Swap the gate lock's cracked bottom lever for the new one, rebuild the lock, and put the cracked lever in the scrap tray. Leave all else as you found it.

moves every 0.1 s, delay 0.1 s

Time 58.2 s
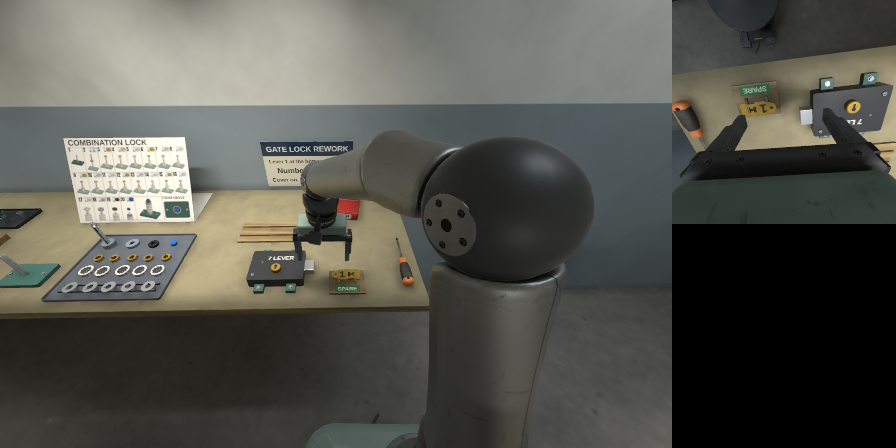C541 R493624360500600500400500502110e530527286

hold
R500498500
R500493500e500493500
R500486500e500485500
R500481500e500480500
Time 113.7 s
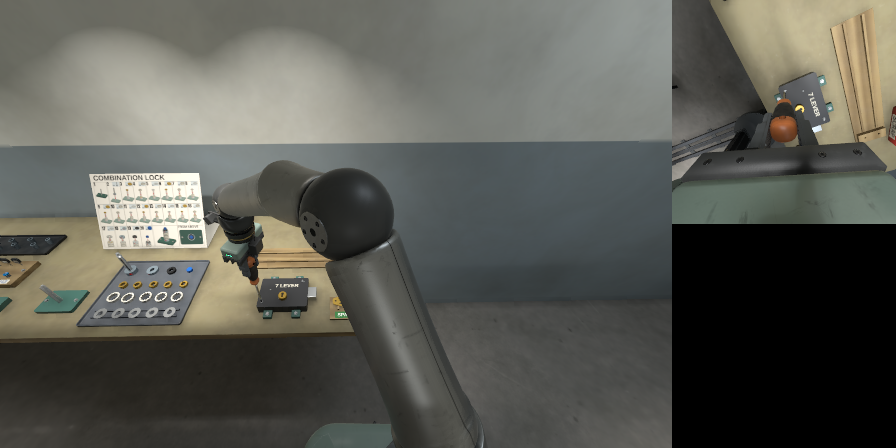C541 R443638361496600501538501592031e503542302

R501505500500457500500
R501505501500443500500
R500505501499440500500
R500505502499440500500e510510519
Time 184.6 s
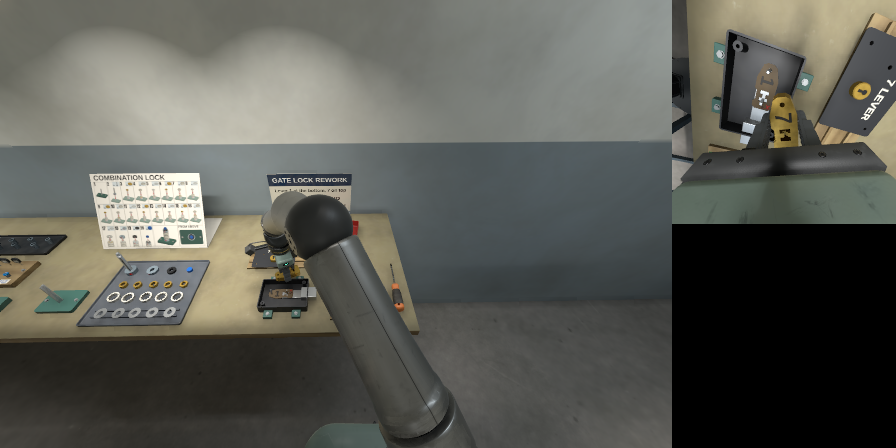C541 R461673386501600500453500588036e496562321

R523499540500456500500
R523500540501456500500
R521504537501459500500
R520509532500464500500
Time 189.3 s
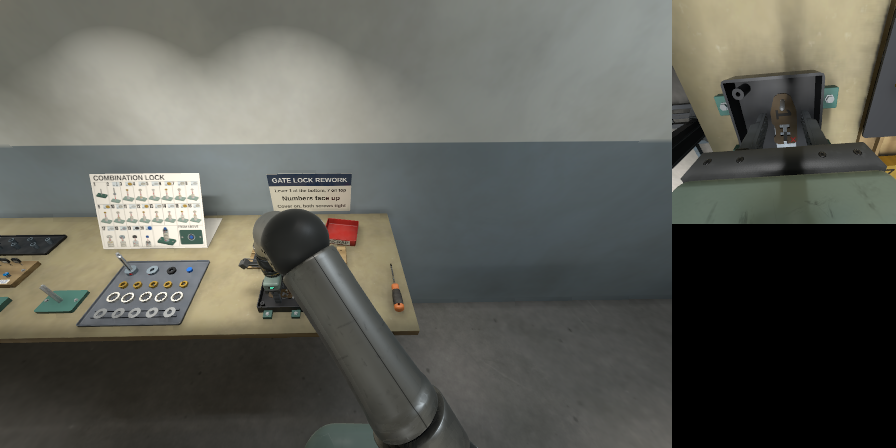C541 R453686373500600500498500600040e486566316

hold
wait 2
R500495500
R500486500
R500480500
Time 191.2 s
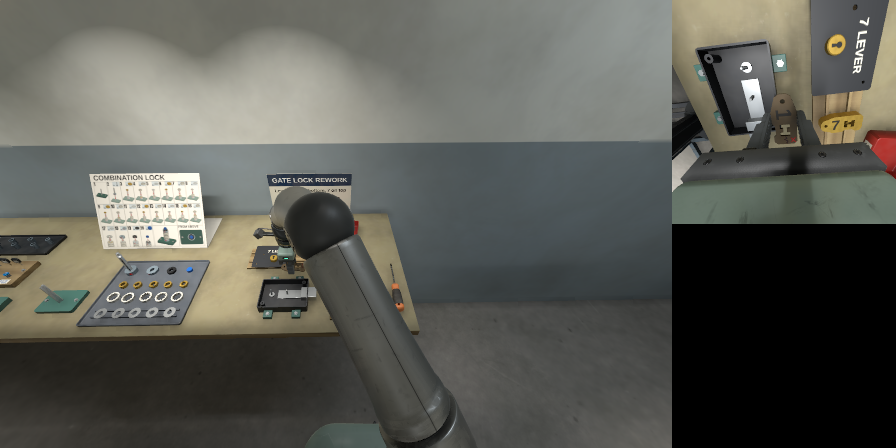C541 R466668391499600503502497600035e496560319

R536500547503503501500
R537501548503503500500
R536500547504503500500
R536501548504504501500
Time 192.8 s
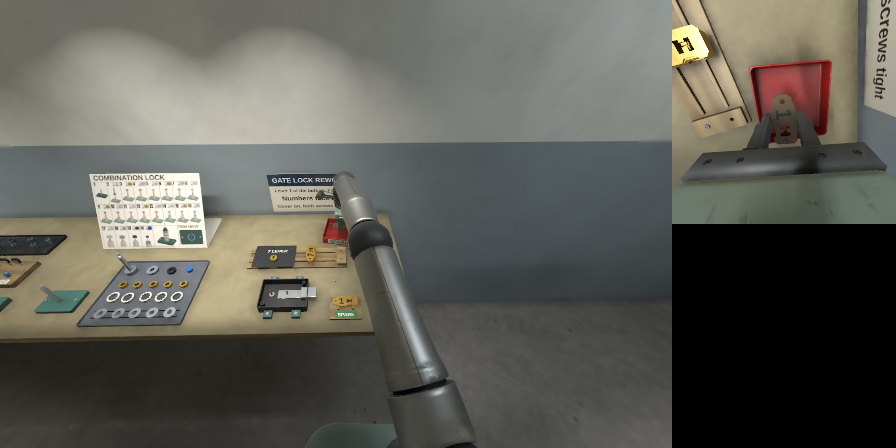C541 R507674445498598517516483597035e520599347

R500525507
R499520505
R499512502
R500505501
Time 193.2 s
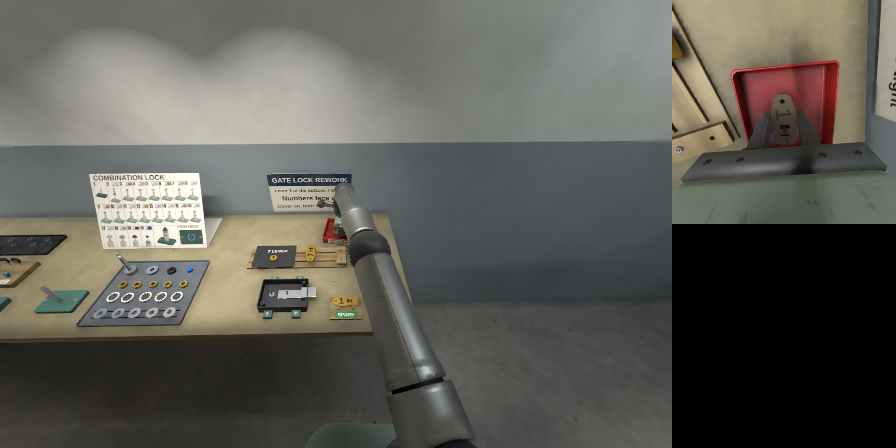C541 R507683448497598519516481597035e520608348

R501502500500500500510
R501500500500500500507
hold
hold
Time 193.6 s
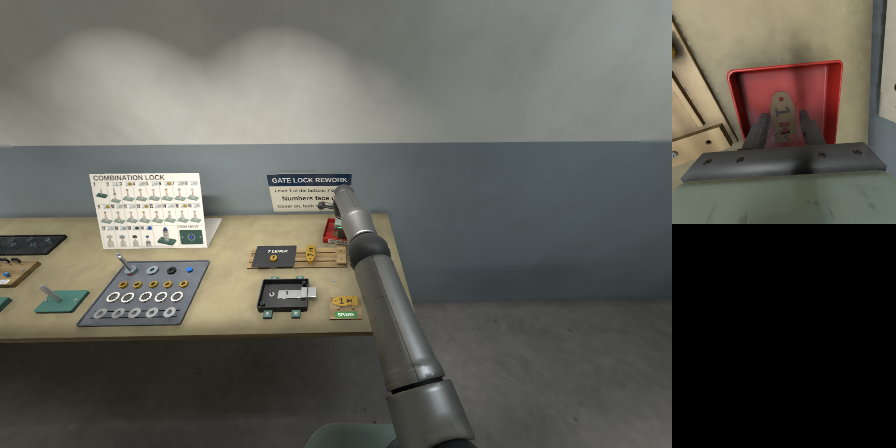C541 R507684448497598520516481597042e520608348

hold
hold
R500482496
R501465491
R501462478500499500500
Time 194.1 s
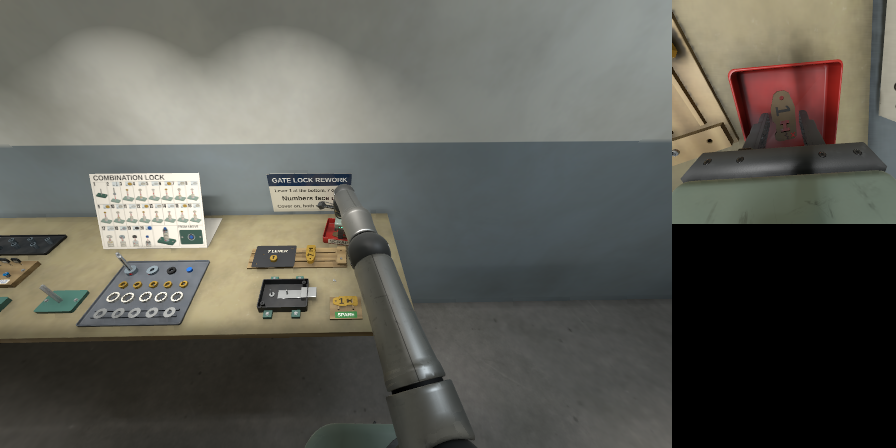C541 R507682447497598519516481597042e520605348

R500473464498498500500
R499483452496498499500
R501493444495497499503
R501499441495497499500
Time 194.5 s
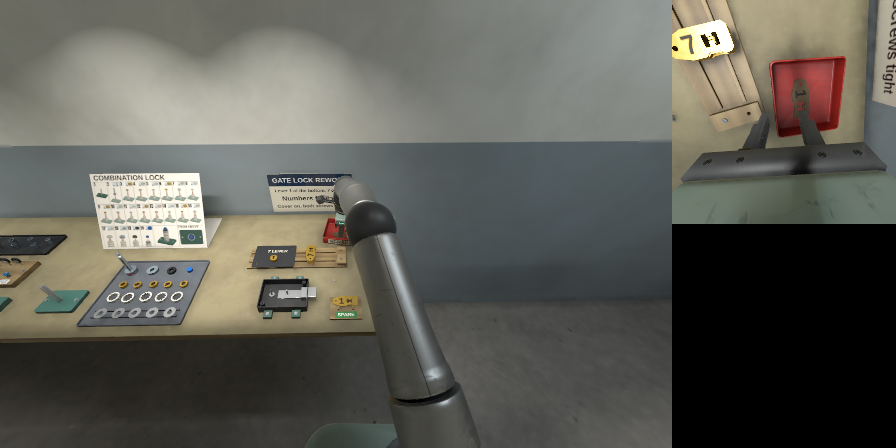C541 R507669433497598517514483598042e517577339

R501500440495497499500
R500501440495497499500
R500502440495497499500
R500501440495497498500e503471474
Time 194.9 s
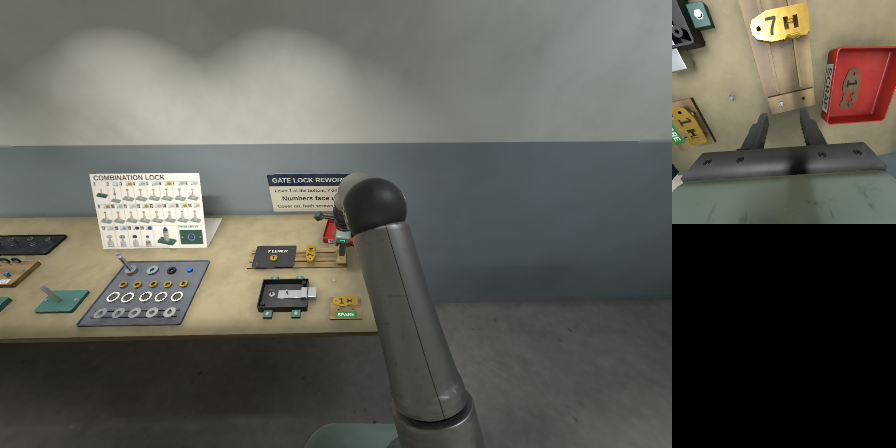C541 R508668407497599511509489599045e516558326

R501501441495497498503e503474475
R501501441495497499500e501477474
R500501443495497499500e501480475
R501501453496497499500
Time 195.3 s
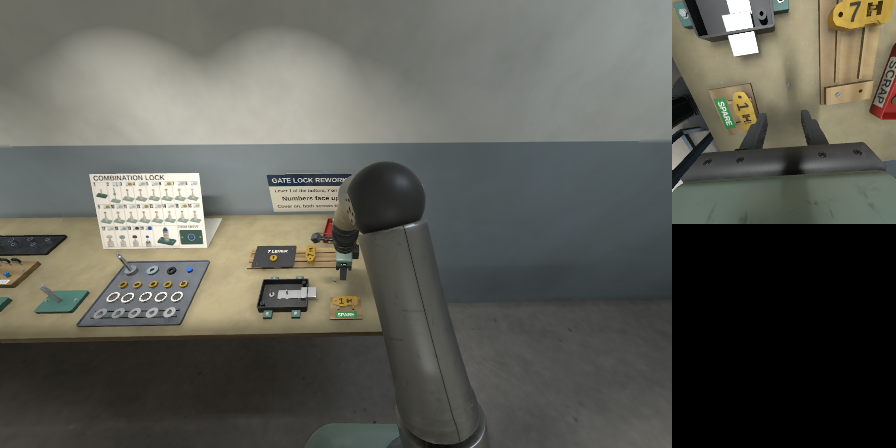C541 R508669377499600504504496600048e517543312

R501501466497498499500
R500501482
R500500494
R500500500
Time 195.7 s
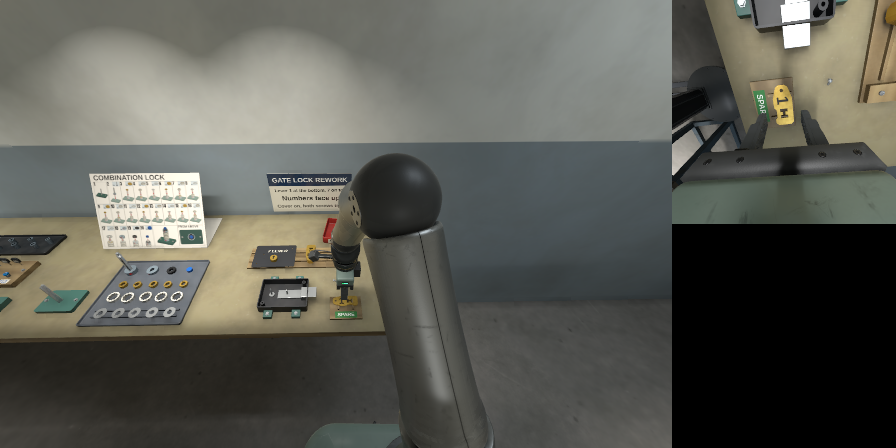C541 R508669365500600501501499600048e517540307

hold
hold
hold
R500513500499498500500
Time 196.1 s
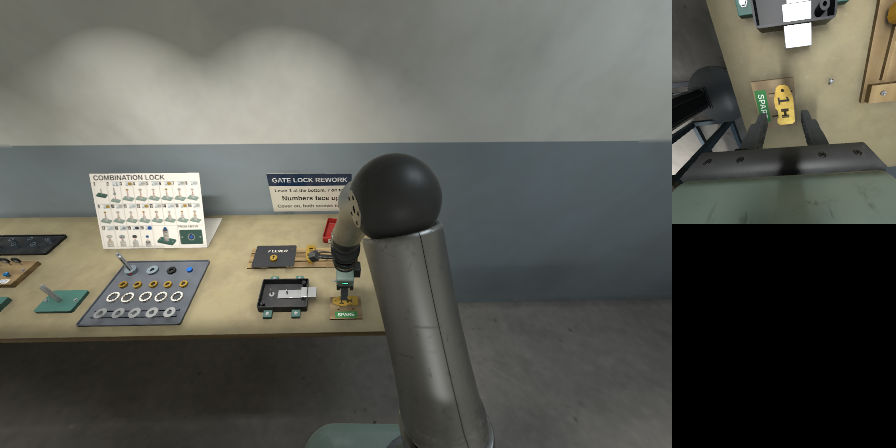C541 R508669365500600501501499600048e517540307

R501526501499497500500
R501529501
R501525500500499500500
R500520499
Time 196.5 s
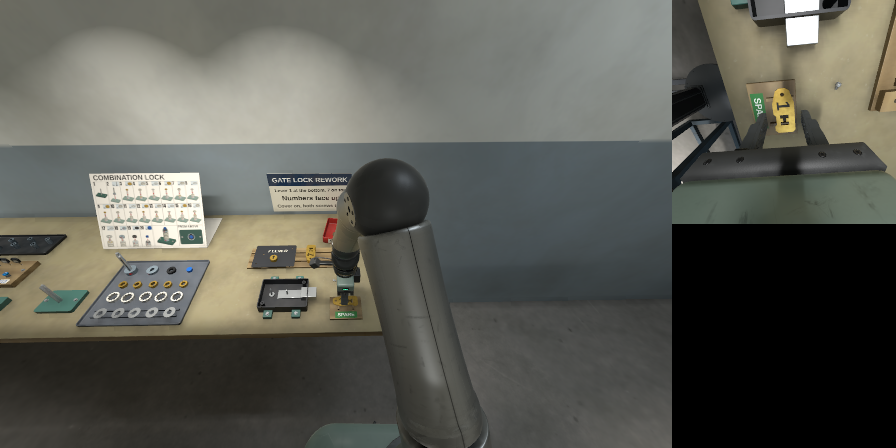C541 R508679365500600500498500600048e516547315

R500514500
R500507500
hold
hold
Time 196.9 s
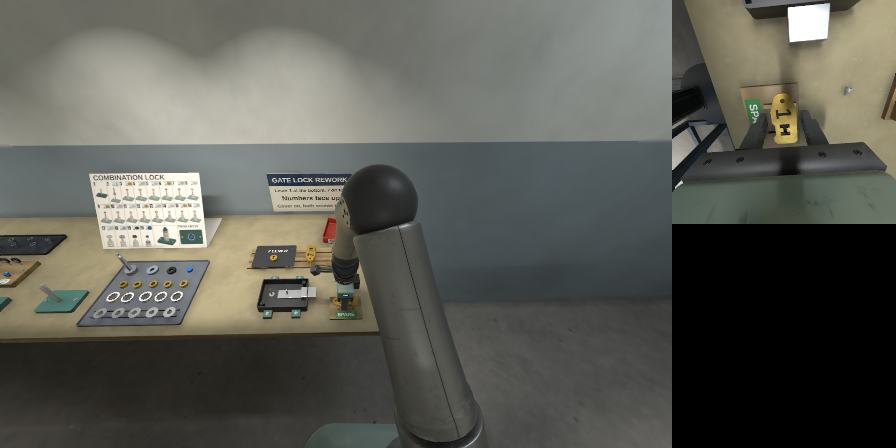C541 R508684365500600500498500600048e515549317

R500500500500500500460
R500500500500500500460
R500500500500500500460
R500500500500500500490
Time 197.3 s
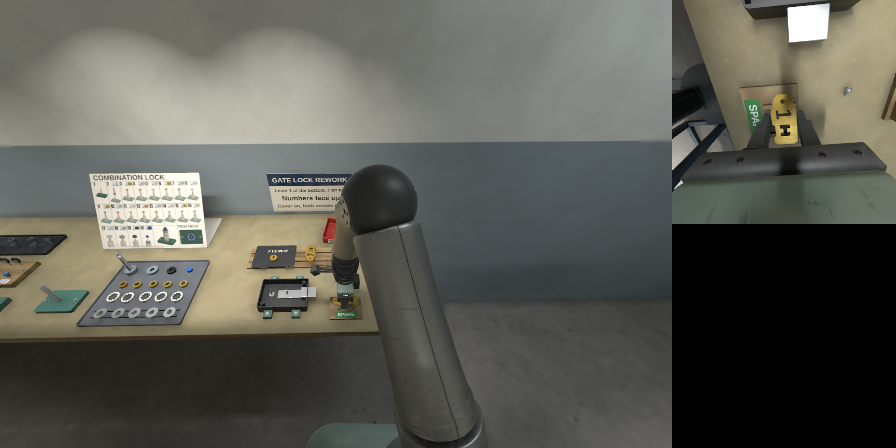C541 R508684365500600500498500600035e515549317

R500500500500500500490
R500500500500500500490
R500499500
R500494500
R500489500
R500487500
R500489500
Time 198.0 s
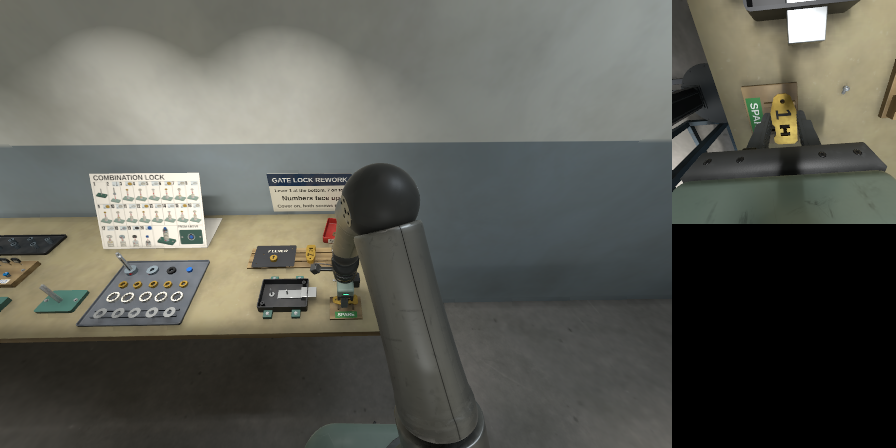C541 R508681365500600500498500600035e516547315

R500493499
hold
hold
hold
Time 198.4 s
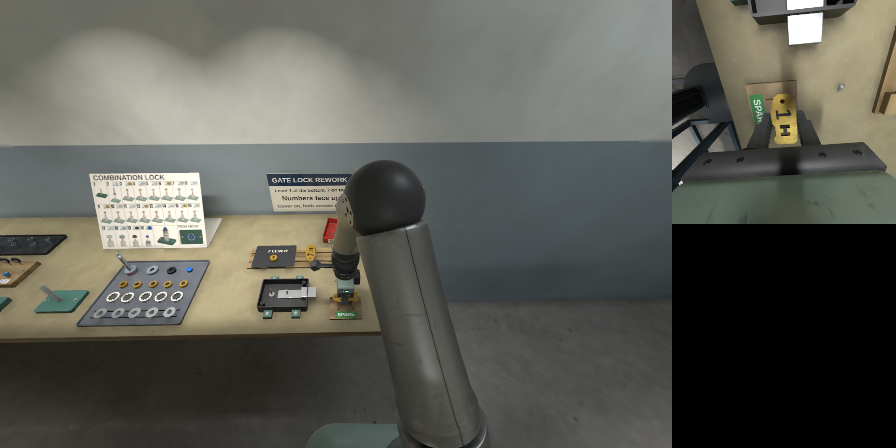C541 R508678365500600500498500600035e516545314

R490490502
R479481504
R464483505
R453491507
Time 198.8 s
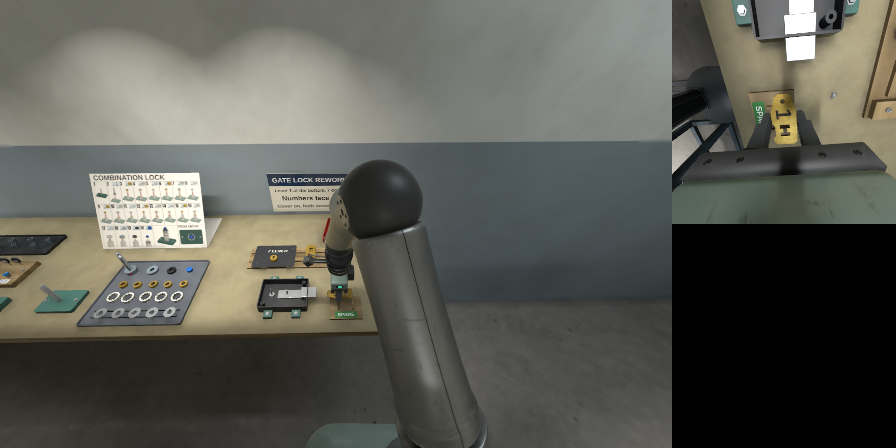C541 R499673367500600500498500600035e512544310

R447496508
R445498508
R445499508
R446500508
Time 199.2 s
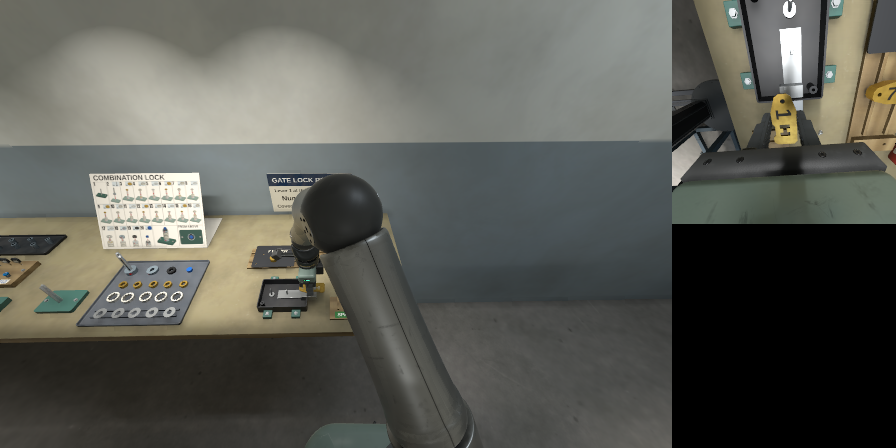C541 R478671370500600500498500600035e503548310

R449503508
R454507507
R467513505
R480516503
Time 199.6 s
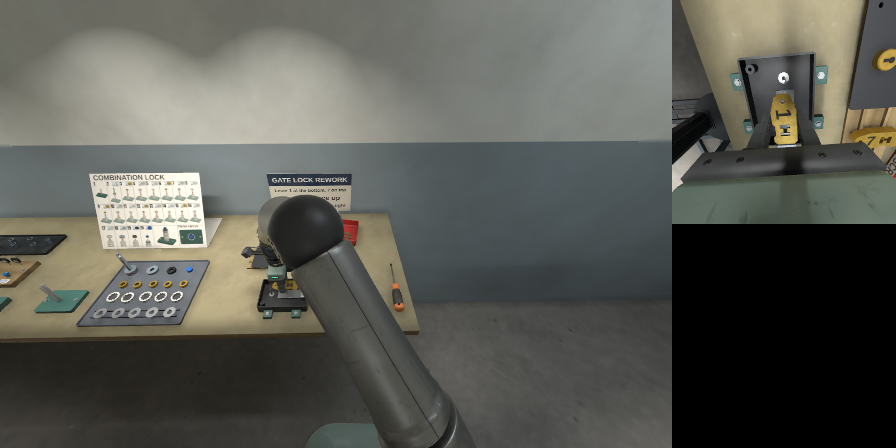C541 R456674373500600500498500600035e490559312

R490512501
hold
hold
hold
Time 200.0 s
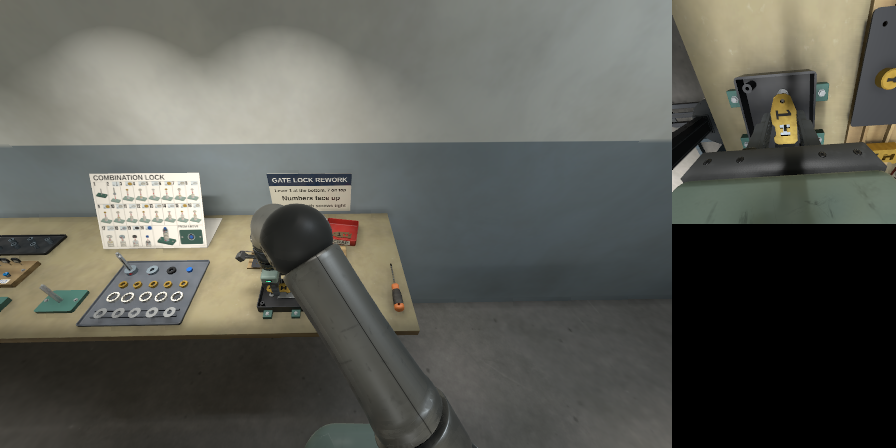C541 R453678373500600500498500600035e488561313

R501500500
R501501500500501500500
R501503500
R500505500
R500506500
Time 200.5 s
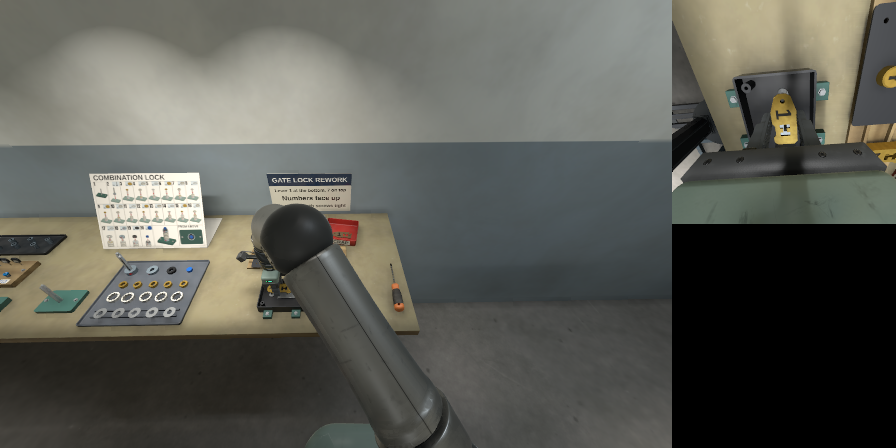C541 R453679373500600500499500600035e487562313

R500508500
R500510500
R500512500
R500511500
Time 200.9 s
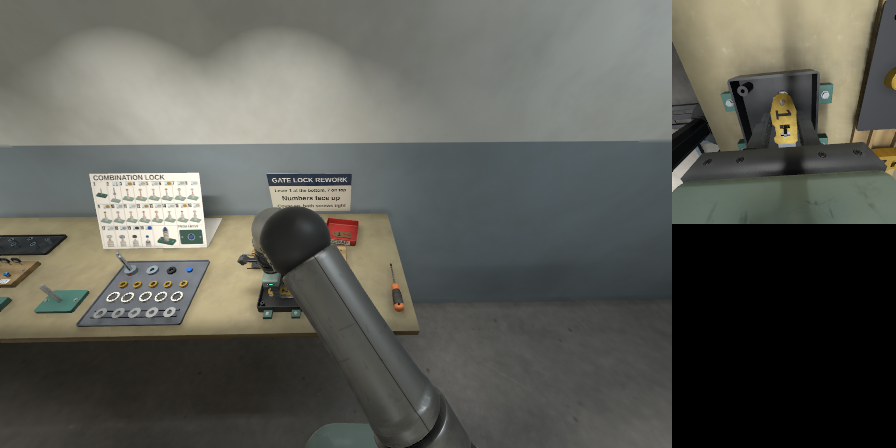C541 R453682373500600500499500600035e487563314

R500508501
R500504501
hold
R500500500501500500500
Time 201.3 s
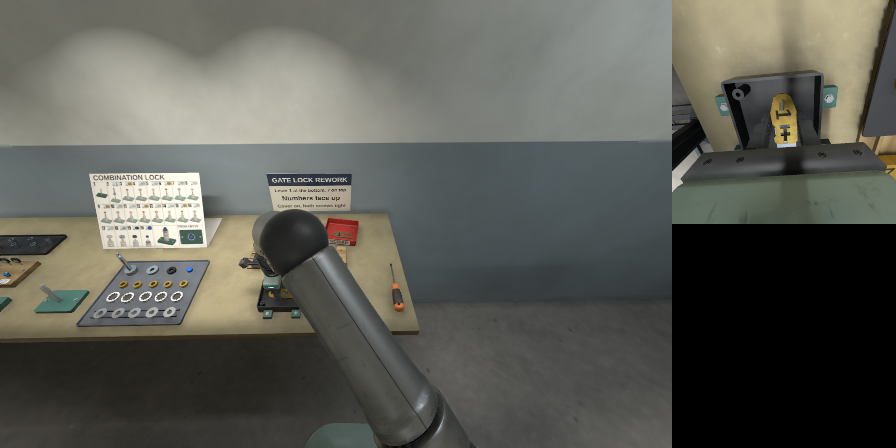C541 R453685374500600500498500600035e486566316

hold
hold
R500500500500500500513
hold
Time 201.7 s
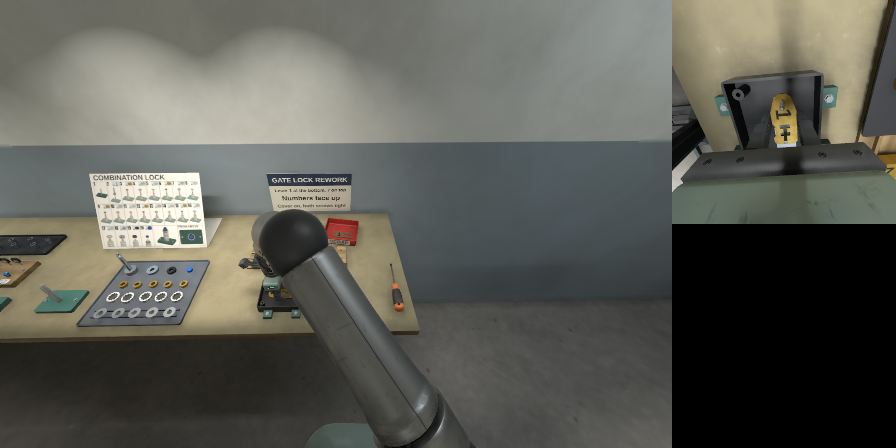C541 R453686373500600500498500600035e486565315

hold
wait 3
R500497500
R500483500e507490497
R502468502500498500500
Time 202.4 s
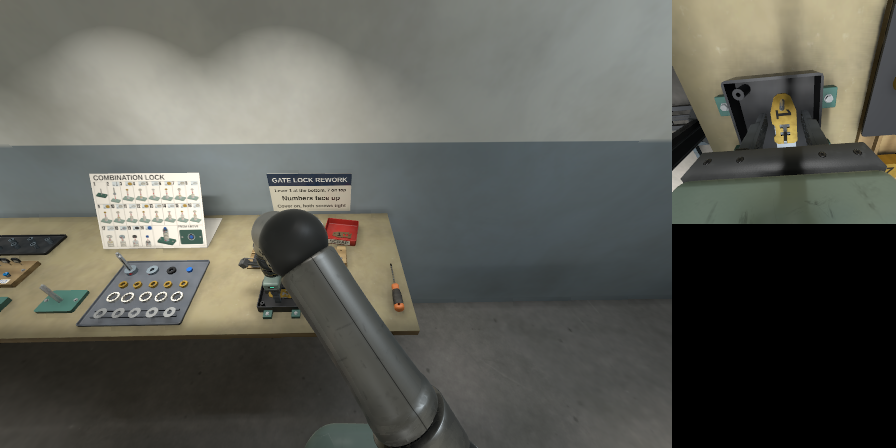C541 R453685374500600501498499600048e486565315

R508464513500486500500
R514468526499472500500
R521478537499461500500
R525487543500454500500
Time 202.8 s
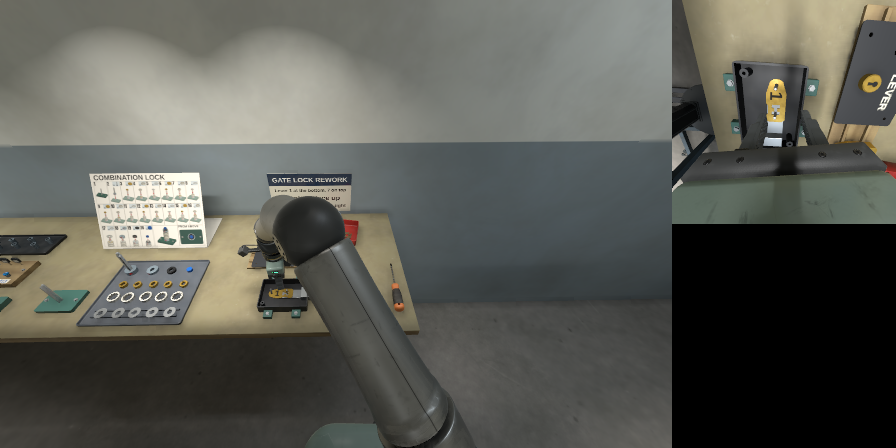C541 R458670381500600500469500595048e496560318

R526495545500451500500
R526499545500450500500
R526500545500451500500
R525500543500453500500
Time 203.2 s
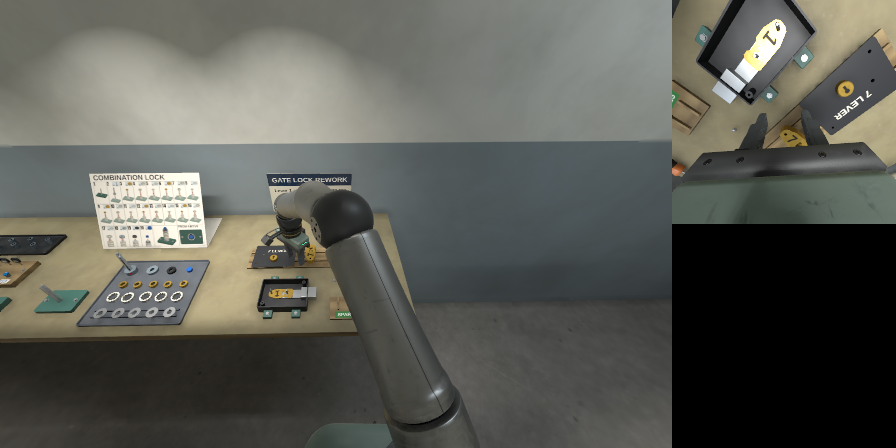C541 R469667401500600500413500549048e508569331

R520500535501462500500
R514500524501473500500
R507500512500485500500
R502501504500495500500
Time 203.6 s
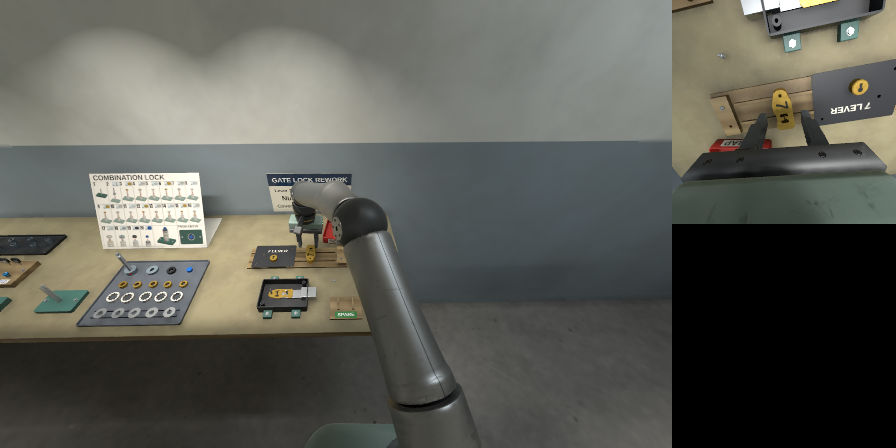C541 R477667414500600500400500503048e513576337

hold
hold
R500514500
R499528500
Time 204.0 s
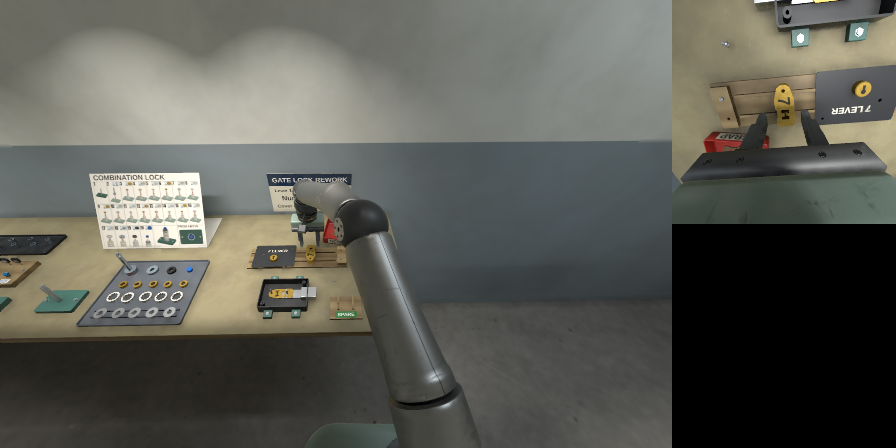C541 R477668415500600500400500499048e513578338

R499532499
R500527500
R500521500
R500514500
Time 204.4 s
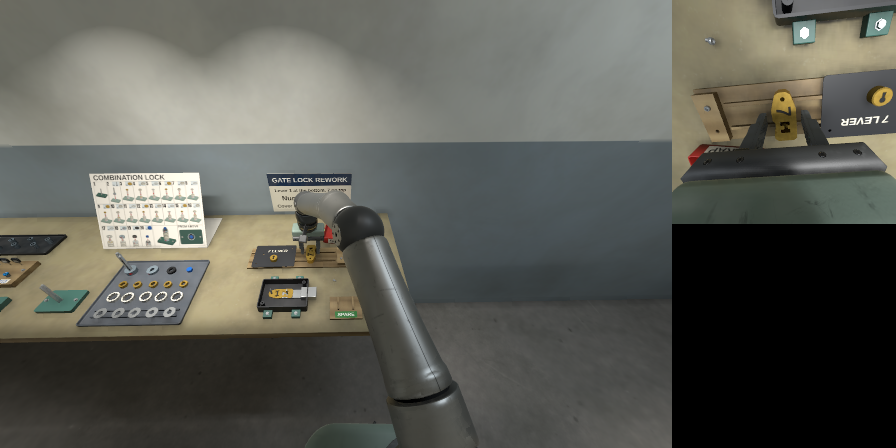C541 R477680415500600500400500499048e512583340

R500506499
R500502500
hold
R500500500500500500460
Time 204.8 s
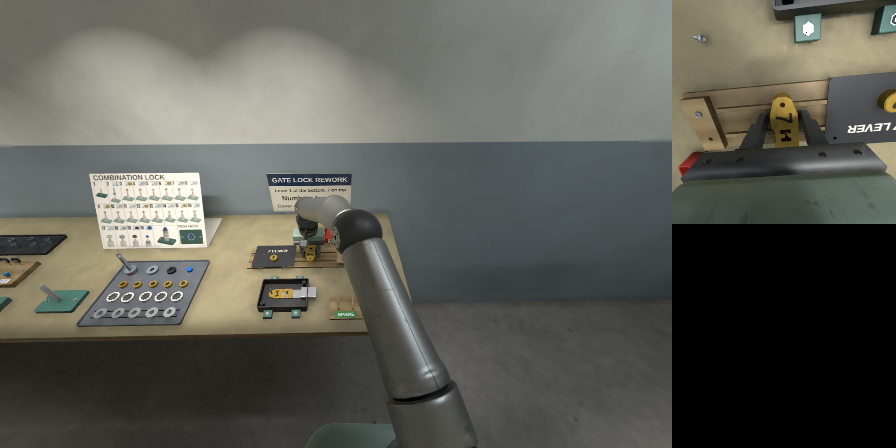C541 R477683415500600500400500499048e512585341

R500499500500500500460
R500499500500500500460
hold
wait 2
R499496500
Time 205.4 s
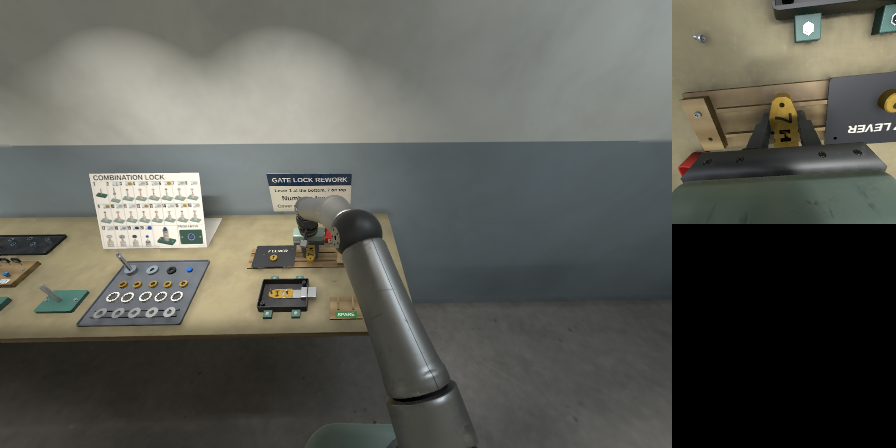C541 R477683415500600500400500499036e512585341

R499491500
R500486500
R500485500
R500487500
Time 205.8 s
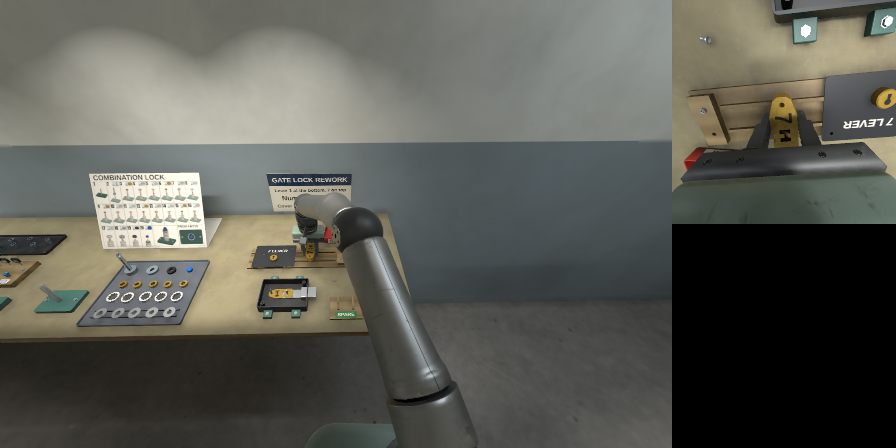C541 R477679415500600500400500499036e512583340

hold
hold
hold
R495492491500509500500
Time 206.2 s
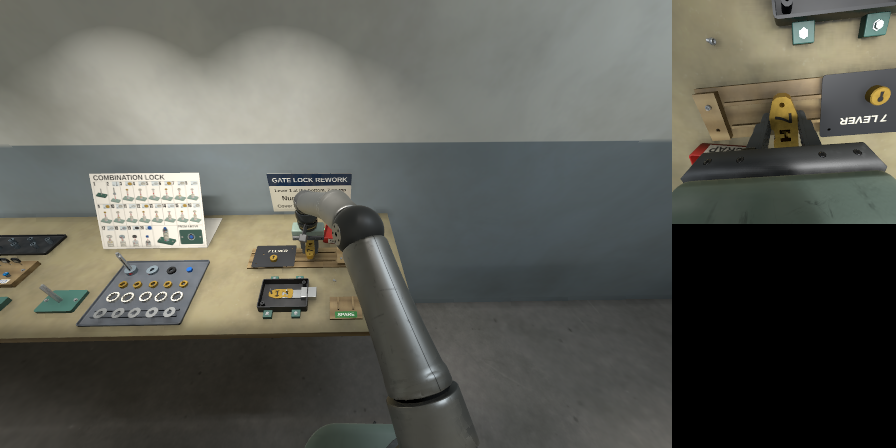C541 R477677415500600500400500499036e512582340

R490485481500520500500
R483485471500531500500
R481492466500538500500
R479496463500541500500
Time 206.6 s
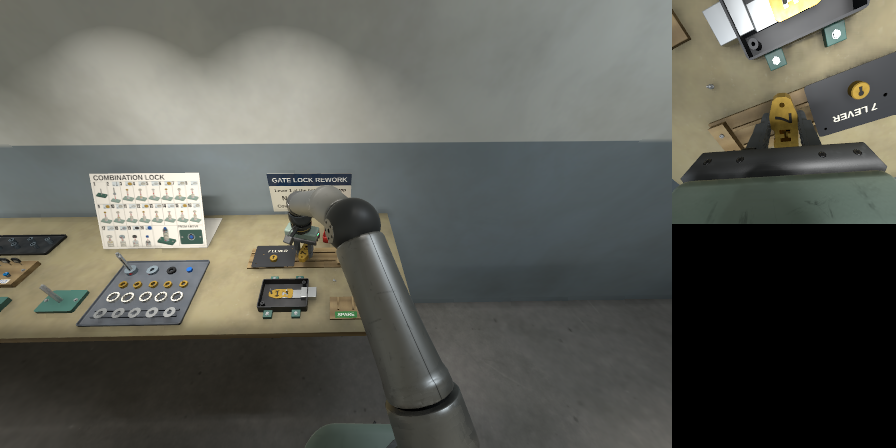C541 R472673405500600500406500534036e509574334

R478497461500542500500
R478498461500542500500
R479498462500542500500
R479500463500541500500
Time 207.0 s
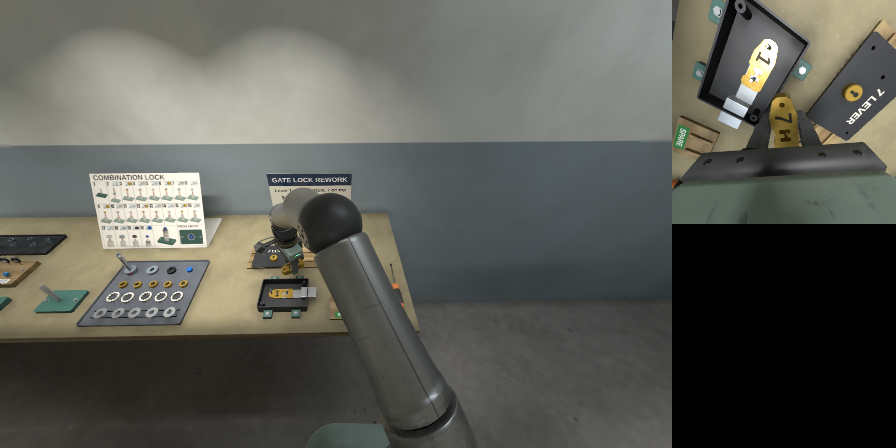C541 R461672386500600500452499588036e497562320

R480503465500538500500
R485509473500530500500
R490513482500521500500
R495510491499510500500
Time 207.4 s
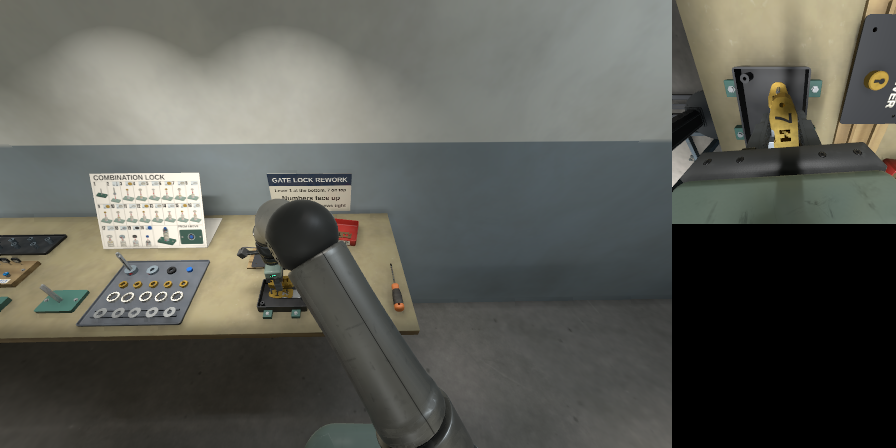C541 R454675375500600501493499600036e490560313

R498503496499503500500
hold
hold
R500499500
R500500500
